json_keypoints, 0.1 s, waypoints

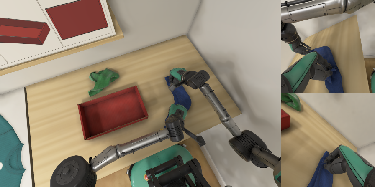R 541 -188 25, -2 -1 -100, 100 0 -2, 0, tips 15 39 125, 21 51 126, 4 49 125, -13 47 122, -27 49 110. L 358 -116 23, 0 1 -100, -59 81 1, 0, tips 15 -38 125, 22 -53 126, 4 -52 126, -12 -47 122, -27 -49 110. Base. Camera 300 103 676, 35 -14 -93, -38 -93 0
{"right": {"points": [543.9, -186.9, 144.6, 531.0, -188.4, 24.9, 551.0, -188.4, 24.4], "thumb": [15.0, 38.5, 125.2], "index": [21.4, 51.1, 125.9], "middle": [4.0, 49.5, 125.3], "ring": [-12.8, 46.7, 122.0], "little": [-27.2, 49.5, 109.6]}, "left": {"points": [358.2, -117.3, 142.7, 352.0, -108.2, 22.7, 363.9, -124.3, 22.6], "thumb": [14.7, -38.4, 125.3], "index": [21.9, -52.9, 126.4], "middle": [4.3, -51.6, 125.9], "ring": [-12.5, -46.7, 121.9], "little": [-27.5, -49.0, 109.6]}, "base": [0.0, 0.0, 0.000]}

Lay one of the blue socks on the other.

{"right": {"points": [554.9, -183.3, 143.9, 541.9, -183.9, 24.2, 561.9, -183.8, 23.7], "thumb": [16.0, 53.0, 120.3], "index": [20.4, 43.3, 123.1], "middle": [3.6, 47.1, 125.2], "ring": [-12.8, 47.5, 122.0], "little": [-27.1, 50.4, 109.6]}, "left": {"points": [358.6, -111.5, 141.1, 351.9, -102.6, 21.2, 363.6, -118.9, 21.0], "thumb": [15.7, -53.2, 120.5], "index": [20.5, -44.4, 123.6], "middle": [4.1, -48.3, 124.2], "ring": [-12.5, -47.4, 121.8], "little": [-27.4, -49.9, 109.6]}, "base": [0.0, -0.5, 0.000]}
